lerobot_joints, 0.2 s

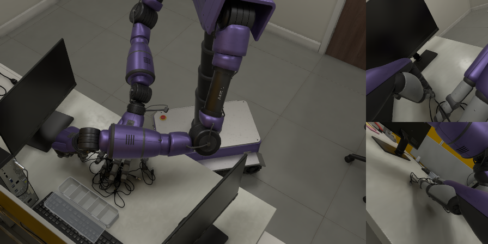R joints 44 -16 -93 63 9 -33 43, 511 479 703, 14 26 -96, 45 85 29, 85, tips 120 154 151, 60 256 162, 10 274 171, -40 260 163, -86 217 143. L joints 18 32 -6 89 61 -73 -46, 743 455 780, 4 -3 -100, -65 76 -5, 0, tips 28 -65 220, 30 -85 218, 11 -79 109, -18 -75 98, -39 -73 89. Torso joints 566. Camera 471 1529 2286, -12 -62 -78, -98 17 2
{"right_j1.pos": 43.7, "right_j2.pos": -16.0, "right_j3.pos": -92.9, "right_j4.pos": 62.7, "right_j5.pos": 9.3, "right_j6.pos": -32.9, "right_j7.pos": 43.1, "right_grip.pos": 51, "right_thumb_x.pos": 120.3, "right_thumb_y.pos": 153.6, "right_thumb_z.pos": 151.4, "right_index_x.pos": 60.1, "right_index_y.pos": 255.6, "right_index_z.pos": 162.3, "right_middle_x.pos": 9.8, "right_middle_y.pos": 274.5, "right_middle_z.pos": 171.1, "right_ring_x.pos": -39.7, "right_ring_y.pos": 259.5, "right_ring_z.pos": 162.8, "right_little_x.pos": -86.1, "right_little_y.pos": 216.9, "right_little_z.pos": 143.2, "left_j1.pos": 17.6, "left_j2.pos": 32.0, "left_j3.pos": -6.1, "left_j4.pos": 89.5, "left_j5.pos": 60.9, "left_j6.pos": -73.1, "left_j7.pos": -45.8, "left_grip.pos": 0, "left_thumb_x.pos": 28.4, "left_thumb_y.pos": -64.6, "left_thumb_z.pos": 219.8, "left_index_x.pos": 29.9, "left_index_y.pos": -84.7, "left_index_z.pos": 218.1, "left_middle_x.pos": 11.1, "left_middle_y.pos": -78.8, "left_middle_z.pos": 109.5, "left_ring_x.pos": -17.8, "left_ring_y.pos": -74.9, "left_ring_z.pos": 98.2, "left_little_x.pos": -38.6, "left_little_y.pos": -73.0, "left_little_z.pos": 89.1, "t1.pos": 565.8}

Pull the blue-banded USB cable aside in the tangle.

{"right_j1.pos": 43.6, "right_j2.pos": -16.0, "right_j3.pos": -92.9, "right_j4.pos": 62.8, "right_j5.pos": 9.2, "right_j6.pos": -32.9, "right_j7.pos": 43.2, "right_grip.pos": 51, "right_thumb_x.pos": 120.7, "right_thumb_y.pos": 153.9, "right_thumb_z.pos": 151.6, "right_index_x.pos": 60.2, "right_index_y.pos": 255.6, "right_index_z.pos": 162.4, "right_middle_x.pos": 9.8, "right_middle_y.pos": 273.7, "right_middle_z.pos": 172.9, "right_ring_x.pos": -39.3, "right_ring_y.pos": 259.5, "right_ring_z.pos": 163.1, "right_little_x.pos": -86.3, "right_little_y.pos": 217.2, "right_little_z.pos": 143.2, "left_j1.pos": 18.6, "left_j2.pos": 32.4, "left_j3.pos": -6.3, "left_j4.pos": 87.9, "left_j5.pos": 63.1, "left_j6.pos": -74.4, "left_j7.pos": -48.7, "left_grip.pos": 0, "left_thumb_x.pos": 29.6, "left_thumb_y.pos": -99.3, "left_thumb_z.pos": 207.4, "left_index_x.pos": 34.6, "left_index_y.pos": -60.6, "left_index_z.pos": 208.2, "left_middle_x.pos": 11.1, "left_middle_y.pos": -78.5, "left_middle_z.pos": 109.6, "left_ring_x.pos": -18.1, "left_ring_y.pos": -75.1, "left_ring_z.pos": 97.5, "left_little_x.pos": -37.6, "left_little_y.pos": -72.8, "left_little_z.pos": 89.2, "t1.pos": 565.8}
